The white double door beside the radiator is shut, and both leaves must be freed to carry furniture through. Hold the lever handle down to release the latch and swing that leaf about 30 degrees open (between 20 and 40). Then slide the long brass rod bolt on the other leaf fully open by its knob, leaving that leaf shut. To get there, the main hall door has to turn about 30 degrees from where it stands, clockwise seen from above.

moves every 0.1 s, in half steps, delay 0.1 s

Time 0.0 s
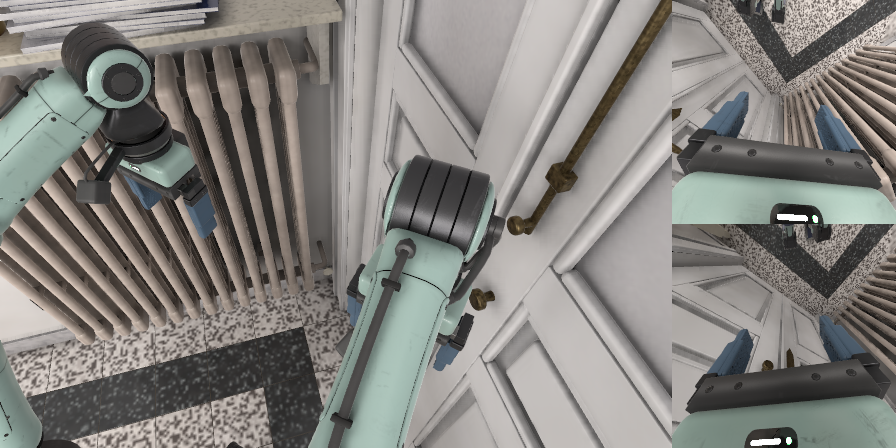C552 R519613304500600500413500550094e491588243 L445613349500600500413500550094e398592304

hold
R503498498499498496500 L513504500499496496500
R508492494498492487500 L532508503498492487500
R516486491497486475500 L558516507497486475500
R520480487497480465500 L580520511497482465500
R525476484495478459500 L596524511495478459500
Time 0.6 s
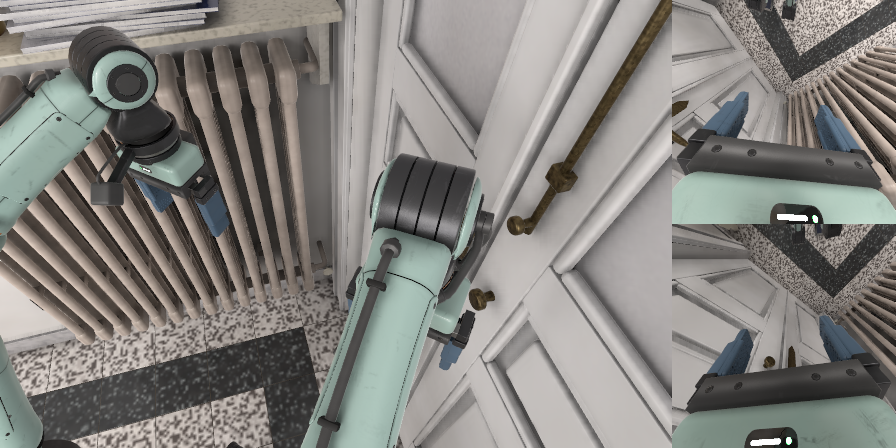C552 R520611303508600499411508546094e491587242 L450614350508600499411507546094e399592305

R528474484495476456500 L604524513495476456500
R528474484494476455500 L605524514494476455500
R526472485494476455500e503496463 L606524516494474455500
R526472485494476455500e484494462 L605522517495474454500
R525470487494474455500e457490462 L605522514495474454500
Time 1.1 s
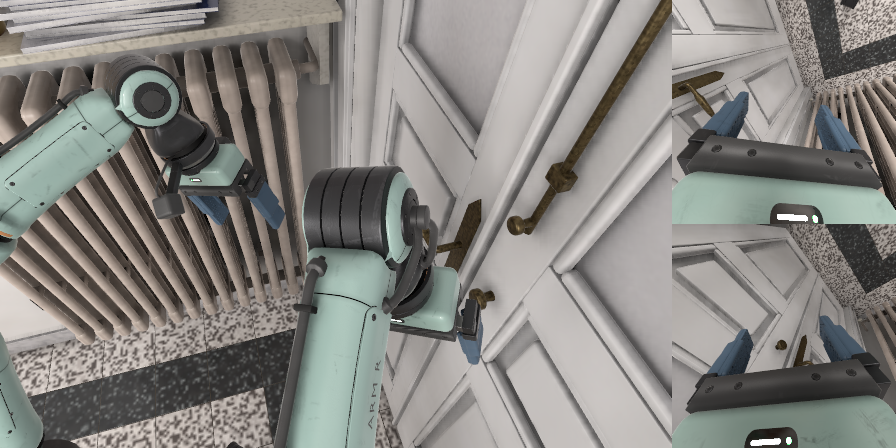C552 R526606300538593500412536530094e491587235 L471620353536593499411535530094e399593306

R526470485494474455500e425486463 L604522515494474452500
R525468487494474455500e395488466 L604520515494474452500
R526468485495476456500e379492470 L603520518495474454500
R525466484495476456500e375500476 L601520519495476454500
R525466484495476456500e379508478 L600520518494476455500
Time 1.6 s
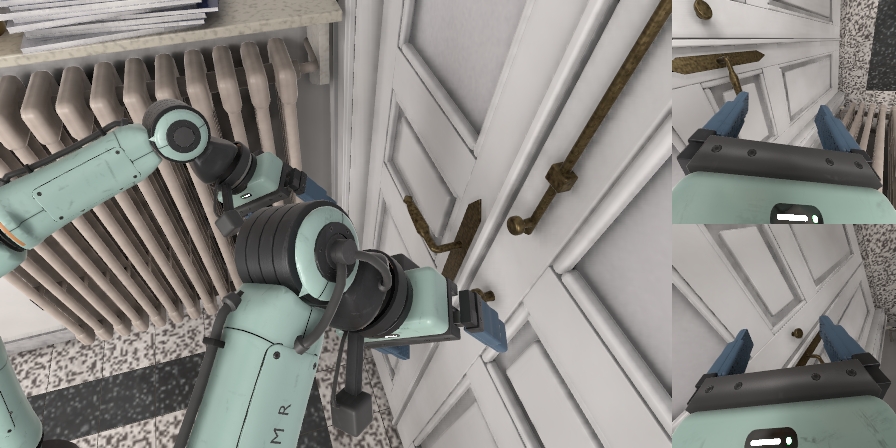C552 R531601297564577505423563513094e477584228 L492624356563577505423562514094e398593306

R524466485494476455500e386514480 L602520517494476455500
R522466486494476455500e394520484 L602518517495474454500
R520466487494476455500e401524484 L600518518495474454500
R522468489495476456500e409526485 L599518519495474454500
R519466489495476456500e418528486 L596518519494476455500
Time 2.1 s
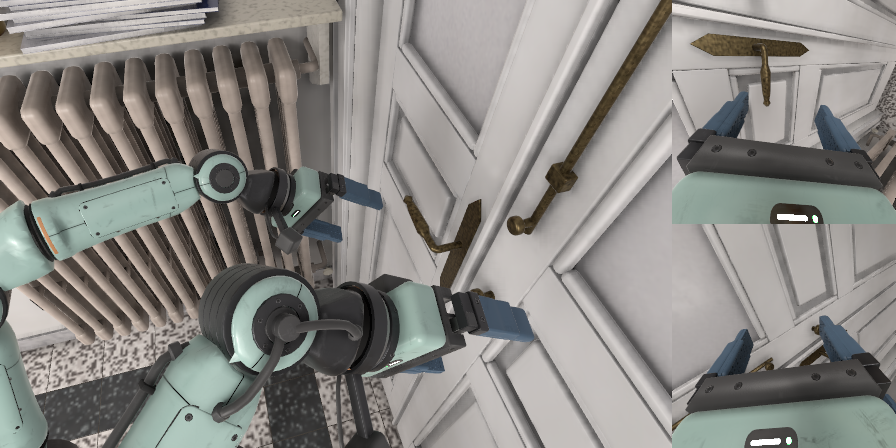C552 R536594294583554515445584499094e454587225 L512628359583554515445584499094e401594308

R517470490496478461500e432524488 L583516518496478461500
R512476493497484470500e450520492 L564514515497482470500
R506484495497488480500e469514495 L540508510499488481500
R503492498e483508497 L522506506
R502498499499498496500e494504499
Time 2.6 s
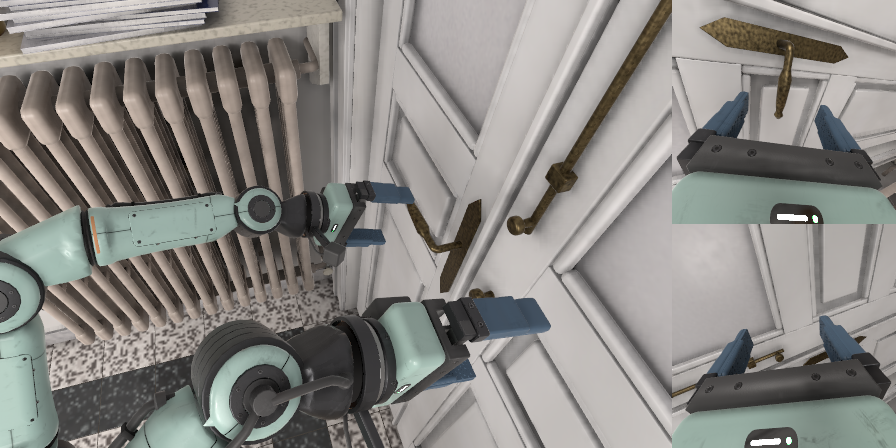C552 R538589293590535525466594491094e441591223 L526631362590535524466594491094e407598314

L503500500500498497500
R500500500
hold
hold
L524506505500500500460
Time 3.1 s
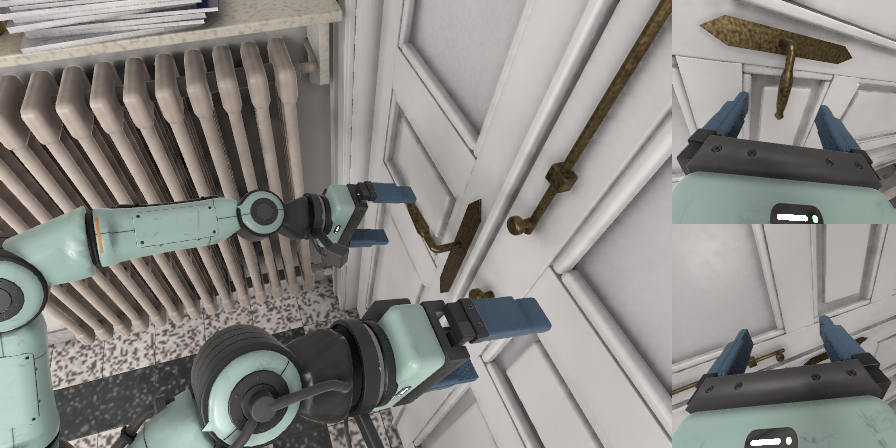C552 R538589293591534525467594491094e441592222 L527631362591534525467594491094e407598315

L547516513500500500460
L569524519500500500470
L575526521
L563522518
L546516511
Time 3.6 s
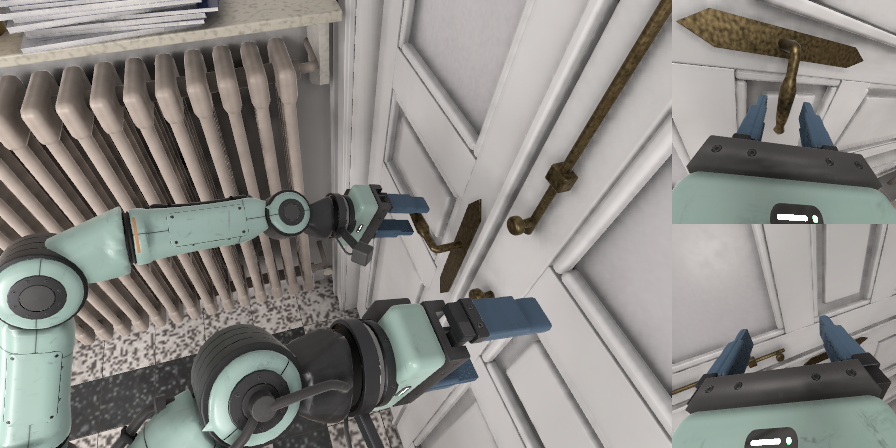C552 R539589293591534525467594491094e441592222 L537634365591534525467594491047e416602317

L525510507
L512504503
hold
L502500499500500500460
L500500500500500500460
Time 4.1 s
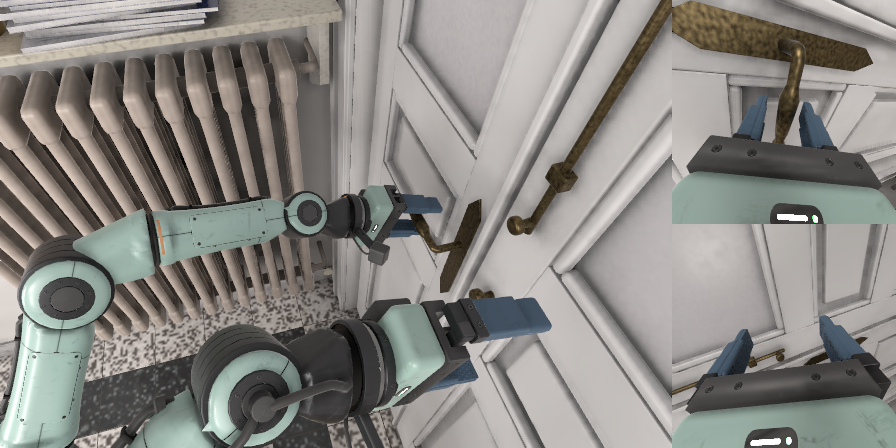C552 R538589293591534525467594491094e441592222 L541636366591534525467594491047e422605319

L500500500500500500462
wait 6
L501498502
hold
hold
hold
L500508500486500495500
L500518497472500493500
L502530493459500488500
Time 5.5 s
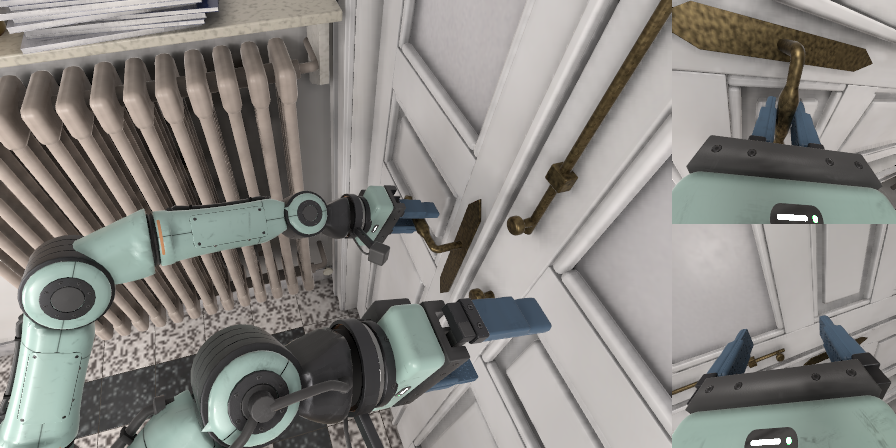C552 R538589293591534525467594491094e441592222 L541636366591534525467594490025e422605319

L503538490453500487500
L503540488450500487500
L505542484449500488500
L506542481449500488500
L508542477449500488500
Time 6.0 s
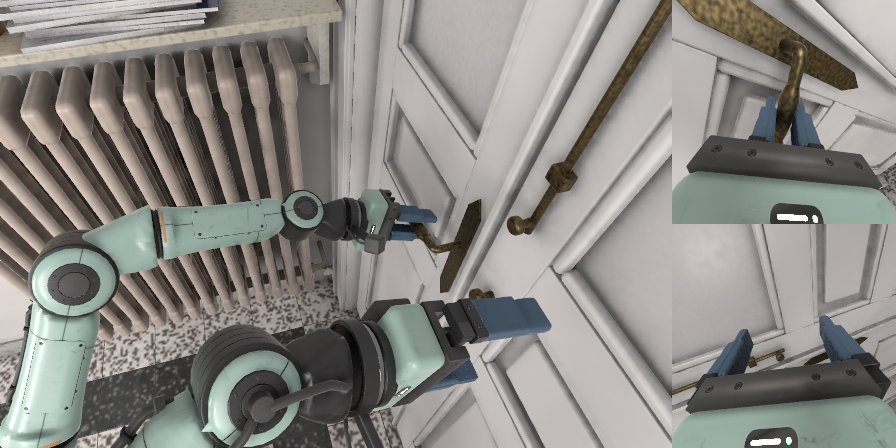C552 R538589293591534525467594491094e441592222 L542640365593532516475590464025e419610325

L507538475452500488500
L507536475458500491500
L503530478471502494500
L497524480
L486520481490506500500
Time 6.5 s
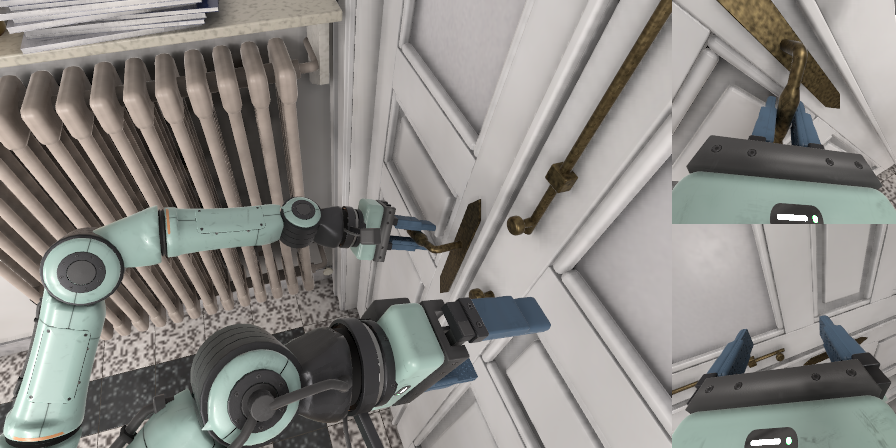C552 R538589293591534525467594491094e441592222 L542645363596527508482579441025e417615331

L476518481493510500500
L460518480494514502500
L446518478496518501500
L435518479497522502500
L425516479497524502500
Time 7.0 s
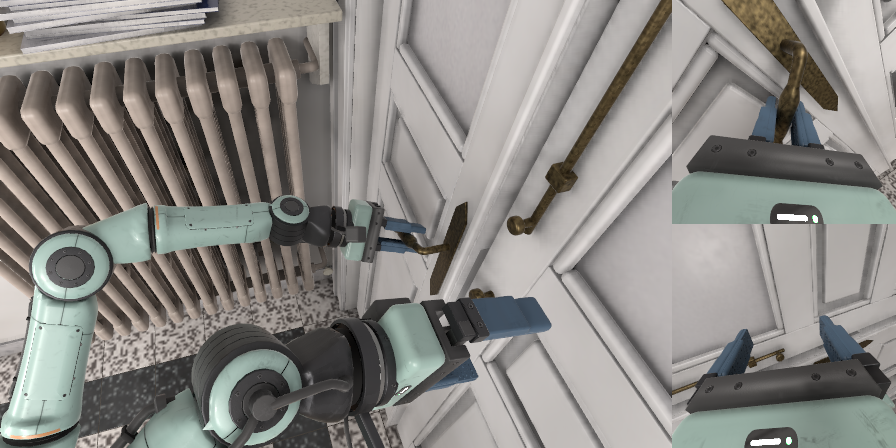C552 R538589293591534525467594491094e441592222 L537645361596527501479577440025e412615332

L418514483501526504500
L413512490505528504500
L409508498515528504500
L408502503522530503500
L411498511530528503500
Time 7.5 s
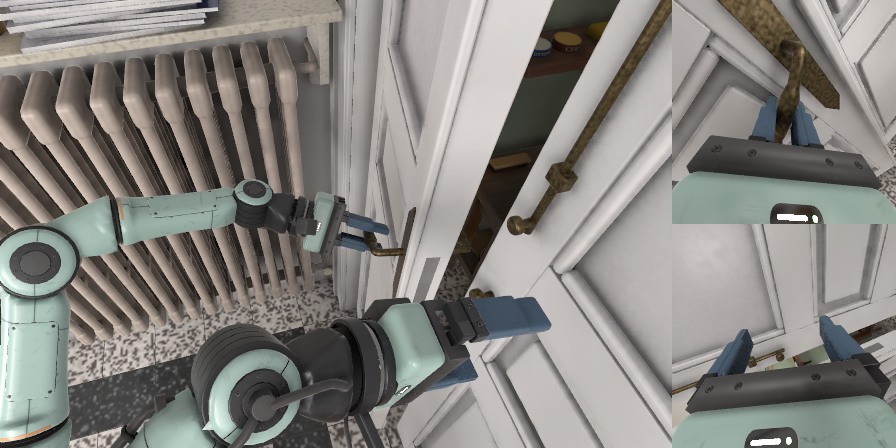C552 R538589293591534525467594491094e441592222 L520644361595527486469580448025e401613332

L415494516536526501500
L424488519540524500500
L431486521543522498500
L441482518545518497500
L449482518542516496500
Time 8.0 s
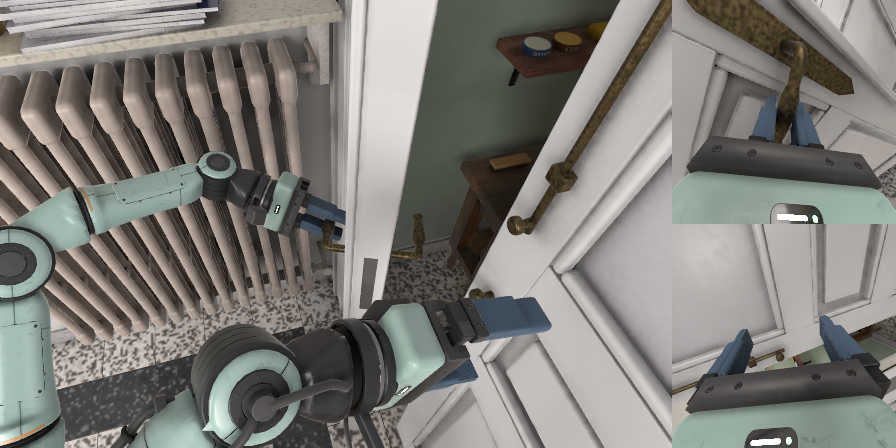C552 R538589293591534525467594491094e441592222 L504640365592531476463590476025e394611330

L459482515538512494500
L468484511531510495500
L476488508525506497500
L485492504518504497500
L491496502
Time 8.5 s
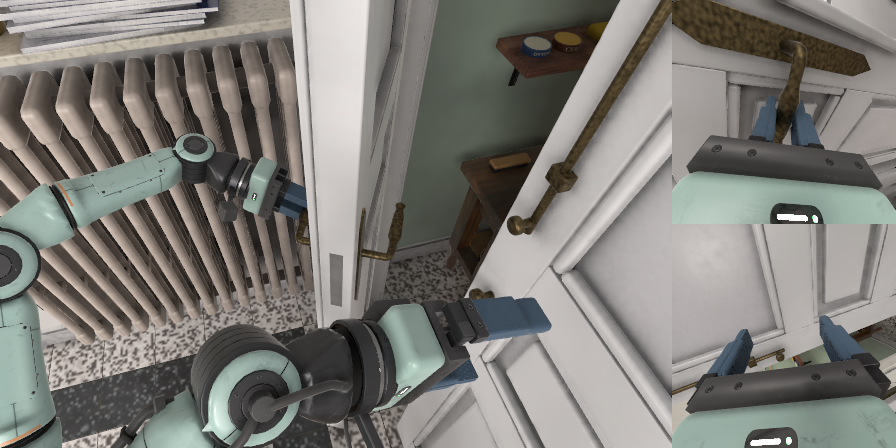C552 R538589293591534525467594491094e441592222 L495636369591533476467594504025e391610328

hold
hold
hold
R501500519500498500460 L500498497504502499540
R504500542500496500460e524488519
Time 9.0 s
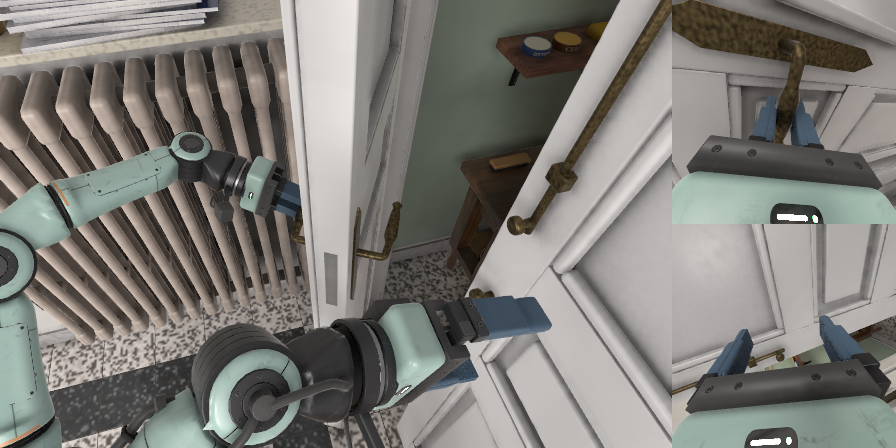C552 R539589293591534525467594491092e441592222 L494636369591534477467594507024e390609328

R511498572500494500472e545480531
R517498594500492497500e558478544 L497500502
R525498608502490493500e562480554 L486498505
R530498612505490486500e560484558 L472490509
R537498604507488482500e552488556 L447480512
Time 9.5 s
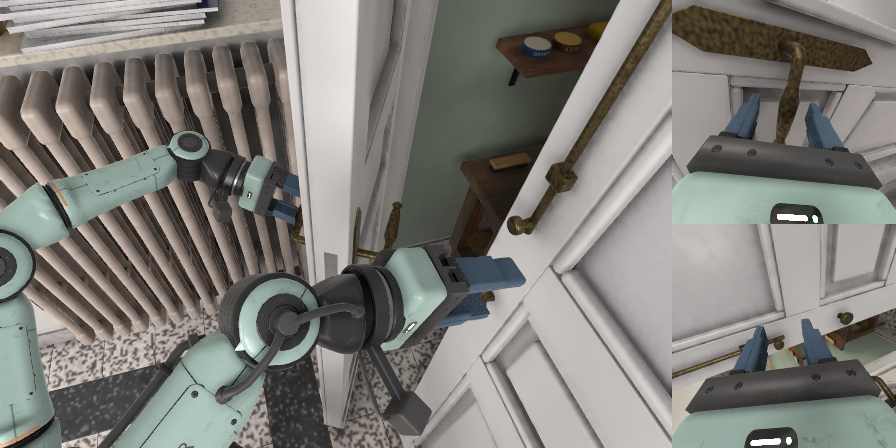C552 R541588309590533529469595490048e449589229 L493635369591534477467594509064e390609327

R543498595507488480500e545492554 L426472518
R546500575509488481500e536496545 L414468521
R544502557507490482500e524500539 L414468521
R536502535e514502529 L429474518
R525502521502496493500 L450482512
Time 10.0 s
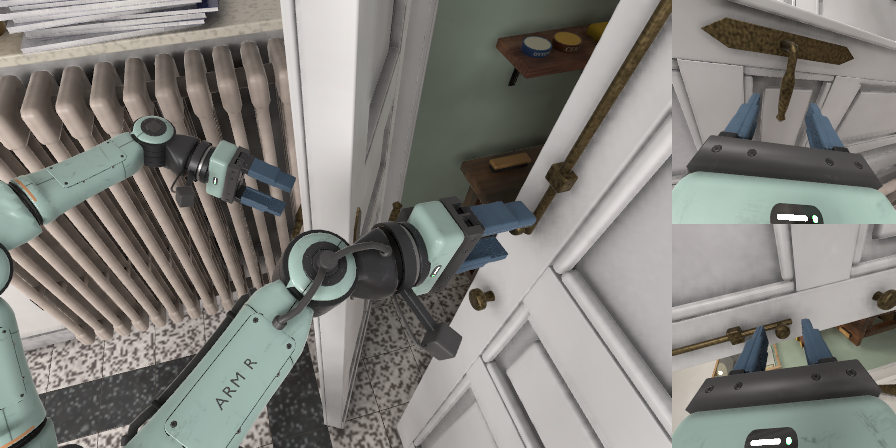C552 R550588325591520537482598493048e458587239 L479630373591534477467594509064e386606324

R516502511 L472490509
hold
hold
R500500500500500500460
R500500500500500500460
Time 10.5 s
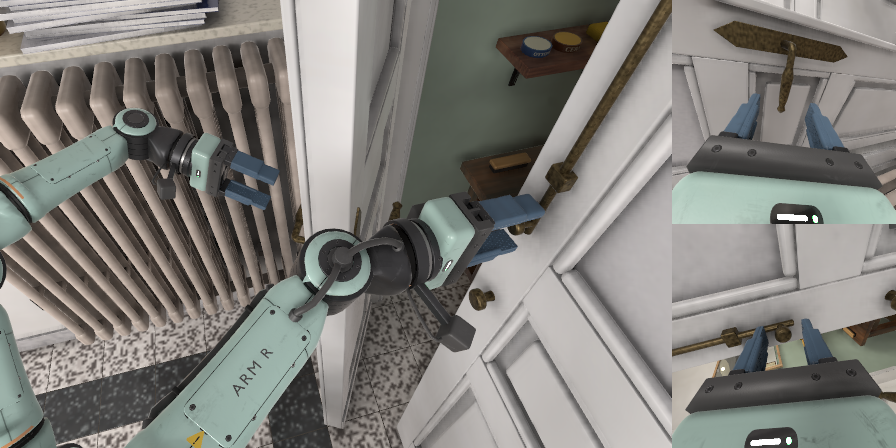C552 R552588327591518538484598493048e459587242 L474628374591534477467594509064e384606322

R500500500500500500460
R500500500500500500479
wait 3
R500512500
R502522499e499502498
R503536500e500500497
R503548500e502500496 L500500500
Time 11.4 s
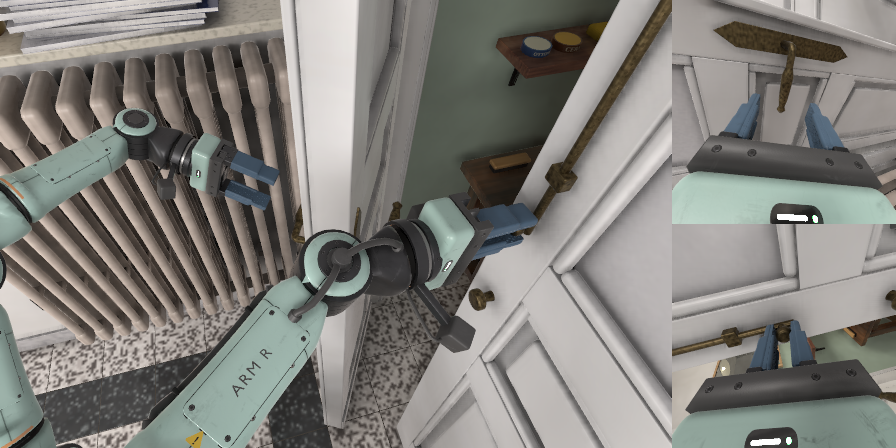C552 R552588327591517538484599494021e459587242 L474628374591534477467594509064e384606323

R503552500e500500497
R503548500e500500497
R503542500
R503538500
R503534500e501500502
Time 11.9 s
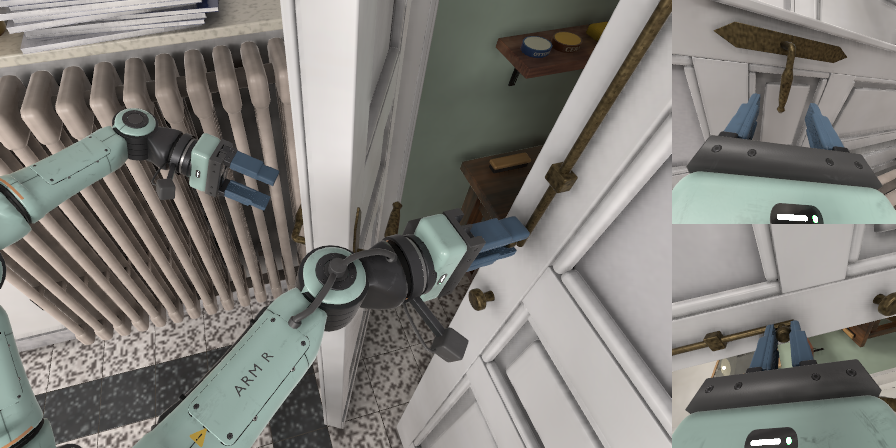C552 R552595327591516538485599494021e459587242 L474628374591534477467594509064e384606322

R503532500e504498499
R503530500e506498498
R503530500
R506532501
hold
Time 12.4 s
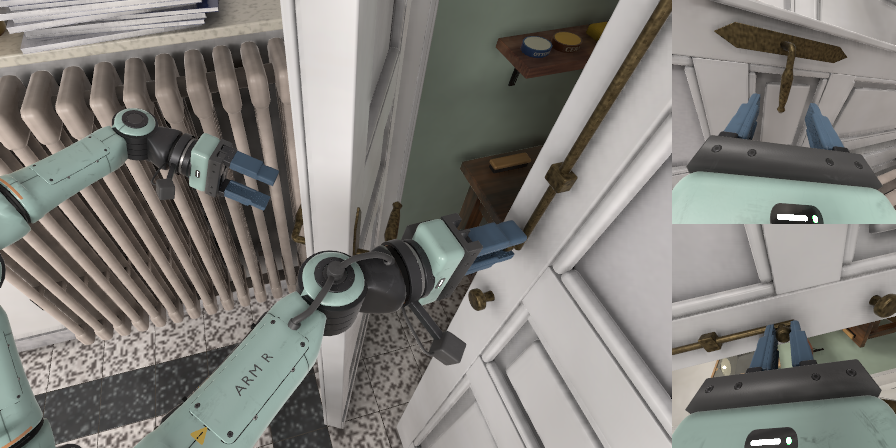C552 R552596327591515538486599494021e459587242 L474628374591534477467594509064e384606322

R502502503500500500500
hold
hold
R501502502
hold
R501502502498500501539
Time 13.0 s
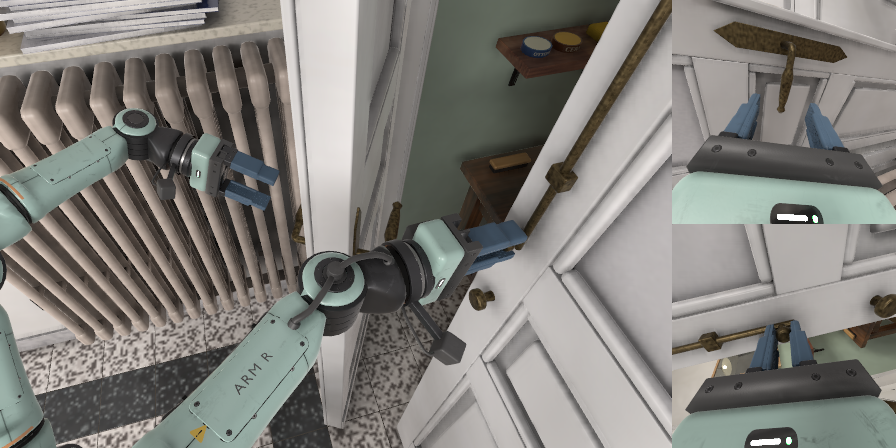C552 R553596327591515538487599495021e458588242 L474628374591534477467594509064e384606322

hold
hold
hold
hold
R485498494500500503500
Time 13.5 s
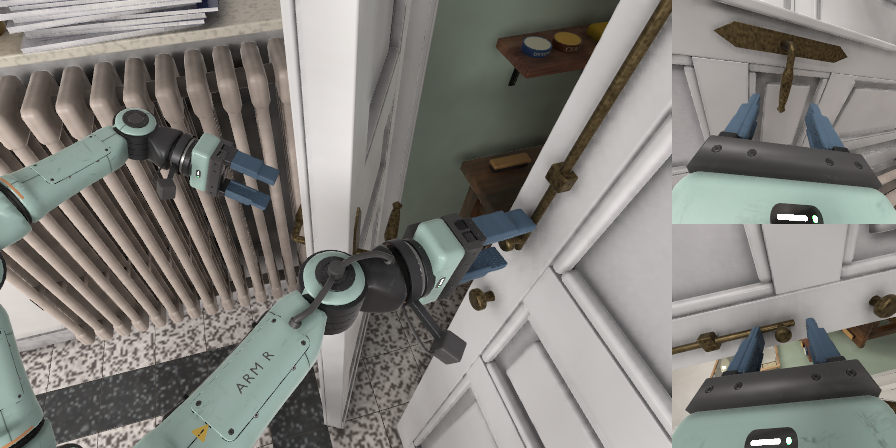C552 R553596327591515538486599494060e458587242 L474628374591534477467594509064e384606322

R464496485498500507500
R433494473495500516500
R410492462491500524500
R406494460489498528500e500494433
R415496466487498527500e489498451
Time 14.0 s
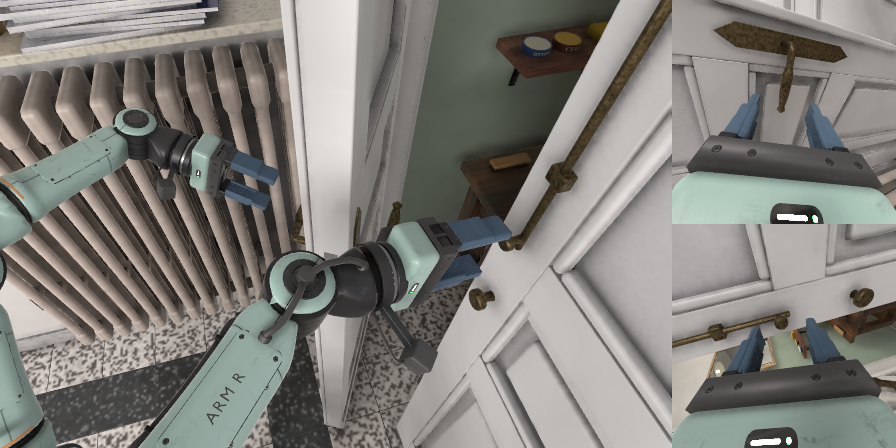C552 R542595323590524537478597491060e458586235 L474628374591534477467594509064e384606322

R441498477e485502474
R466498488496500511500e489502488
R486500495
hold
hold
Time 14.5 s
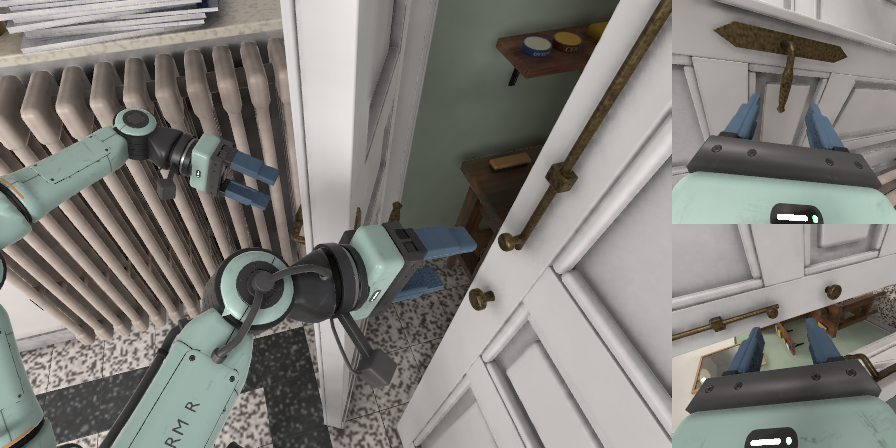C552 R533595319586535537468594487060e457586228 L474628374591534477467594509064e384606322

hold
hold
hold
hold
hold
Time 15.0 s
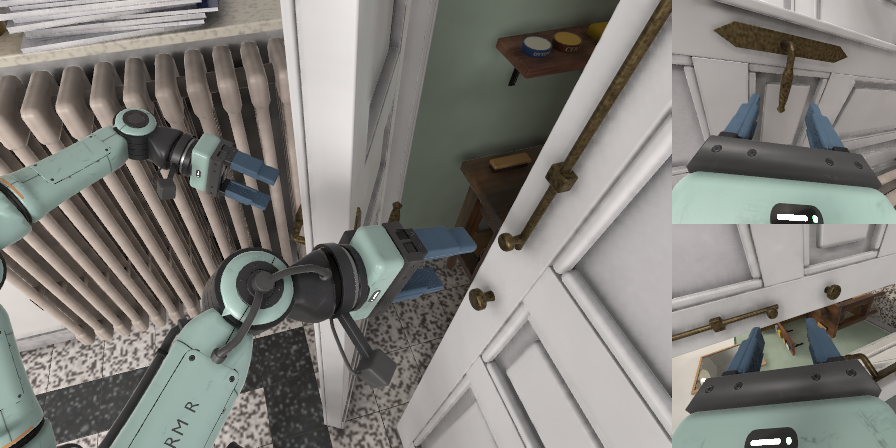C552 R533595319586535537468594487060e457586228 L474628374591534477467594509064e384606322

hold
hold
hold
hold
hold
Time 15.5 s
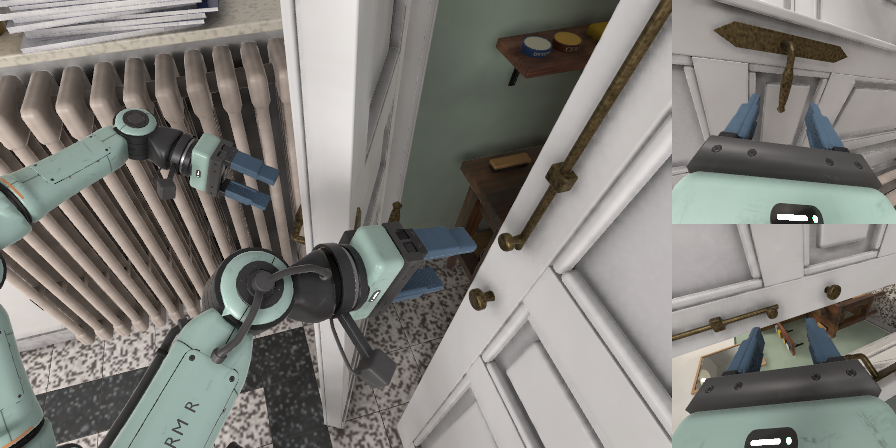C552 R533595319586535537468594487060e457586228 L474628374591534477467594509064e384606322

done
